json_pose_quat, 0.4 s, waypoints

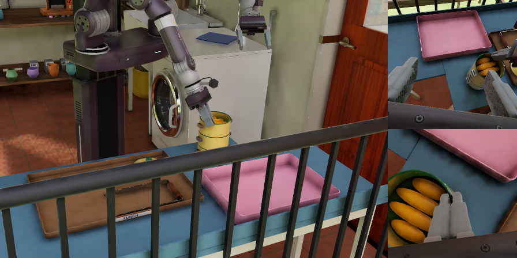R 541 -52 170, 47 15 -87, 30 -95 0, 5. L 531 207 407, 57 -51 -64, -70 -71 -6, 94. Base. Camera 1448 -1245 851, -57 70 -43, 76 65 6
{"right": {"position": [0.541, -0.052, 0.170], "rotation": [0.040, -0.955, -0.149, -0.252], "gripper": 0.005}, "left": {"position": [0.531, 0.207, 0.407], "rotation": [0.137, 0.833, -0.356, 0.401], "gripper": 0.094}, "base": [0.000, 0.000, 0.000]}

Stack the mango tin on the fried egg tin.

{"right": {"position": [0.542, -0.053, 0.171], "rotation": [0.042, -0.955, -0.148, -0.252], "gripper": 0.000}, "left": {"rotation": [0.137, 0.833, -0.356, 0.400]}}
